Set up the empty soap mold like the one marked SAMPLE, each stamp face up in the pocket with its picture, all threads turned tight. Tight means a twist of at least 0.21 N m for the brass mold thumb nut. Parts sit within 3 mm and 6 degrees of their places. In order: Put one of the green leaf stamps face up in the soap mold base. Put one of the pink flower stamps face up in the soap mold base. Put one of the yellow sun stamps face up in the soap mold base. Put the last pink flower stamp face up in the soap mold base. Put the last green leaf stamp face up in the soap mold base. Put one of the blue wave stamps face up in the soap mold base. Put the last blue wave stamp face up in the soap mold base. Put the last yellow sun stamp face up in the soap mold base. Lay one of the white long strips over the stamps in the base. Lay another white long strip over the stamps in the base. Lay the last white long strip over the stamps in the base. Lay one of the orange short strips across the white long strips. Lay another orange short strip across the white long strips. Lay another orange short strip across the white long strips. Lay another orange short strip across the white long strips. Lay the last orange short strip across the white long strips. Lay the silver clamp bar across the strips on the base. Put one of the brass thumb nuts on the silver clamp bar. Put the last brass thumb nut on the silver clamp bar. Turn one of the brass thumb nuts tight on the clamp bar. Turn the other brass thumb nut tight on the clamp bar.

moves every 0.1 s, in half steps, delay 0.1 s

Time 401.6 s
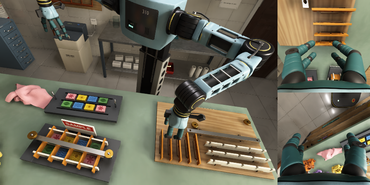C549 R396597441500600500579500439112t519434631i519566631m481566631r481434631e407558515 L546629318498600501488500401042t518529631i519471631m481471631r481529631e607563360

L668508438
L668510438
L670510438
L670512438e513510520
L668514438e501510506
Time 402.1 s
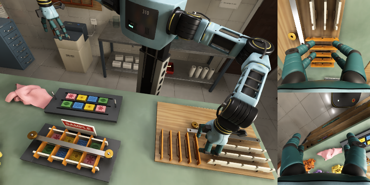C549 R396597440500600500579500439112t519434631i519566631m481566631r481434631e407558515 L578631305499600501487501401042t518529631i519471631m481471631r481529631e616567370

L664518439
L655520443
L640524449
L612528460
L583528470
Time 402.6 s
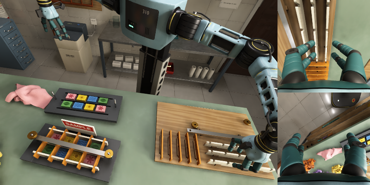C549 R396597440500600500579500439112t519434631i519566631m481566631r481434631e407558515 L608635293498600501487501401042t518529631i519471631m481471631r481529631e615567369

L551522482
L527512492497502497500
hold
hold
L502498501
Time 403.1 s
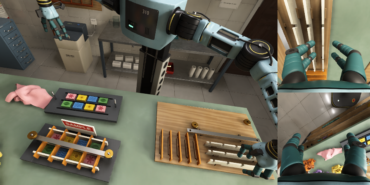C549 R396597440500600500579500439112t519434631i519566631m481566631r481434631e407558515 L617639290500600500487500401042t518529631i519471631m481471631r481529631e611566364

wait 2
L500500502t500496500i500505500m500505500r500495500
L499504504
Lt500496500m500505500
L499504506500498500500t500496500i500505500m500505500r500495500
Lt500496500i500504500m500505500r500496500
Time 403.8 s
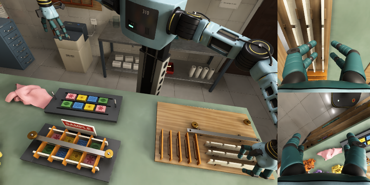C549 R396597440500600500579500439112t519434631i519566631m481566631r481434631e407558515 L617640290500600500487500401034t518525631i519475631m481475631r481525631e611566364

L501506506t500496500i500504500m500505500r500496500
L501514504t500496500i500504500m500505500r500496500
L501524504t500496500i500504500m500505500r500496500
L500528502t500496500i500504500m500505500r500496500
L500526502t500496500i500504500m500505500r500496500
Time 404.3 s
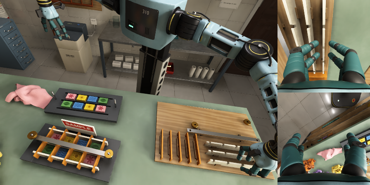C549 R396597440500600500579500439112t519434631i519566631m481566631r481434631e407558515 L617642290500600500487500401022t518519631i519480631m481482631r481519631e611566364

Lt500496500i500504500m500505500r500496500
L499508502t500496501i500504501m500505500r500496501
Lt500496501i500504501m500505500r500496501
Lt500496500i500505500m500505500r500495500
Lt500494500i500506500m500505500r500494500
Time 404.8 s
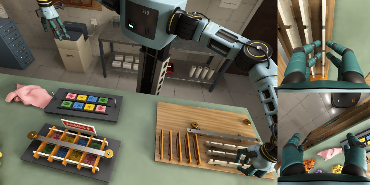C549 R396597440500600500579500439112t519434631i519566631m481566631r481434631e407558515 L617646290500600500487500401011t518513631i519486631m481489631r481514631e610567363

L500494502t500494500i500506500m500505500r500494500
L500474502t500500499i500506500m500501500r500497500
L495450505t500496498i500506498m500508497r500494498
L464432514t500488494i500517491m500520490r500482491
L429426529t500480490i500527483m500529482r500472483
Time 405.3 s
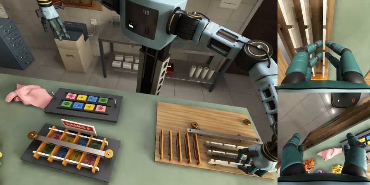C549 R396597440500600500579500439112t519434631i519566631m481566631r481434631e407558515 L617643290500600500487500401003t518510631i519491632m481491632r481510632e611567364

L387434543t500478488i500529480m500531479r500469479
L356444552
L335458559t500480489
L325470561r500470480
L322478564
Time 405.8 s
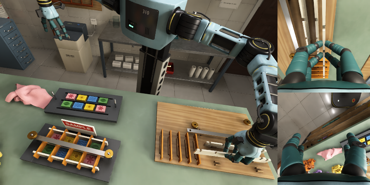C549 R396597440500600500579500439112t519434631i519566631m481566631r481434631e407557514 L596631298501600499488499401000t518508630i519492631m481493631r481509631e617567371

L322482566502500501500
L322486566
L322490566
L322494566
Re500502500 L320494567e424474431
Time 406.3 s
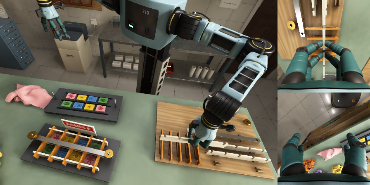C549 R396597440500600500579500439112t519434631i519566631m481566631r481434631e407557514 L561627310501600499488500401000t518508630i519492631m481493631r481509631e613565365

L323496568e409470427
L323498568502500501500e392464427
L324500566
L322502566
L322502566
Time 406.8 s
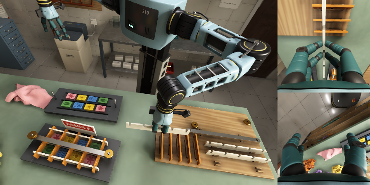C549 R396597440500600500579500439112t519434631i519566631m481566631r481434631e407558514 L526627322501600500488500401000t518508630i519492631m481493631r481508631e595560352

L322504566
L321506569
L321508569503498503500
L321510569e328504501
L323512568e326508518
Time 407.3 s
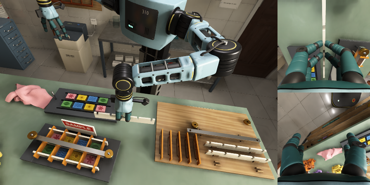C549 R396597440500600500579500439112t519434631i519566631m481566631r481434631e407558515 L491628334502600501488501401000t518508630i519492631m481493631r481508631e565557343

L323516568
L326520565
L336524563
L355528556
L389534544
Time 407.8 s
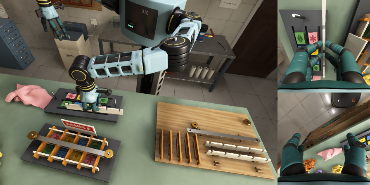C549 R395597441500600500579500439112t519434631i519566631m481566631r481434631e407558515 L456631346502600502489502401000t518508630i519492631m481493631r481508631e531560350

L425540532
L459532520
hold
hold
Lt500481490i500529480m500531479
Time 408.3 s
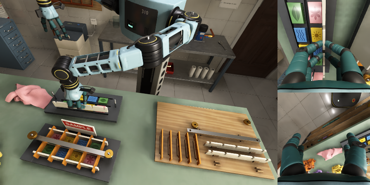C549 R395597441500600500579500439112t519434631i519566631m481566631r481434631e407558515 L441638352501600502489502401000t518508630i519492631m481493631r481508631e515567361

hold
hold
L505506503500502498500
L507512504499502496500
L507518504
L507516503499502496500
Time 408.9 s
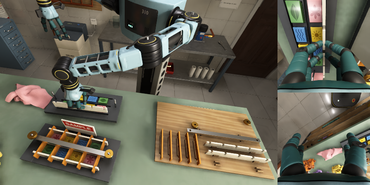C549 R395597441500600500579500439112t519434631i519566631m481566631r481434631e407558515 L441639353501600502488502401000t518508630i519493631m481493631r481509631e515567362

L504512499
L503506497
L501502496
L501502496
L498502499
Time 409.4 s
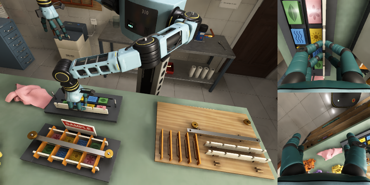C549 R395597441500600500579500439112t519434631i519566631m481566631r481434631e407558515 L441641352503600501487502401000t518508630i519493631m481493631r481508631e513569363

L496504501
L499506504501500504500
L501510504501500506500
L503512503501500506500
L504512501501500506500
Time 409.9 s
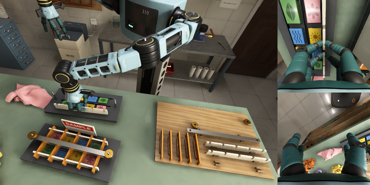C549 R396597441500600500579500439112t519434631i519566631m481566631r481434631e407558515 L441642352502600502487502401000t519508630i519492631m481493631r481508631e513570363

L504508501
hold
hold
hold
Lt500486493i500523486m500524485r500476486
